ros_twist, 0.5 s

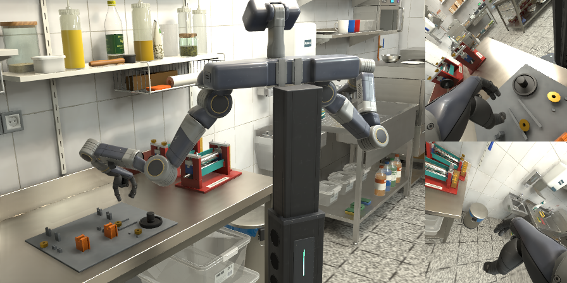R 282 -461 362, 0 0 -100, 100 1 0, 70, tips 15 4 124, 24 89 126, 6 89 125, -10 41 65, -22 39 59. L 307 509 118, 0 0 -100, -34 94 0, 37, tips 15 -21 125, 24 -73 126, 7 -72 126, -10 -40 66, -21 -39 59. Base. Camera -1357 740 768, 91 -33 -26, -35 -94 -3

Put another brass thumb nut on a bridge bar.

right_twist: {linear: {x: 0.000, y: 0.001, z: 0.000}, angular: {x: 0.00, y: 0.00, z: 0.00}}
right_gripper: {position: 0.070}
right_thumb: {thumb_x: 0.000, thumb_y: 0.000, thumb_z: 0.000}
right_index: {index_x: 0.000, index_y: 0.000, index_z: 0.000}
right_middle: {middle_x: 0.000, middle_y: 0.000, middle_z: 0.000}
right_ring: {ring_x: 0.000, ring_y: 0.000, ring_z: 0.000}
right_little: {little_x: 0.000, little_y: 0.000, little_z: 0.000}
left_twist: {linear: {x: -0.048, y: 0.071, z: -0.093}, angular: {x: 0.00, y: 0.00, z: -0.01}}
left_gripper: {position: 0.037}
left_thumb: {thumb_x: 0.000, thumb_y: 0.000, thumb_z: 0.000}
left_index: {index_x: 0.000, index_y: 0.000, index_z: 0.000}
left_middle: {middle_x: 0.000, middle_y: 0.000, middle_z: 0.000}
left_ring: {ring_x: 0.000, ring_y: 0.000, ring_z: 0.000}
left_little: {little_x: 0.000, little_y: 0.000, little_z: 0.000}
cmd_vel: {linear: {x: 0.000, y: 0.000}, angular: {z: 0.000}}
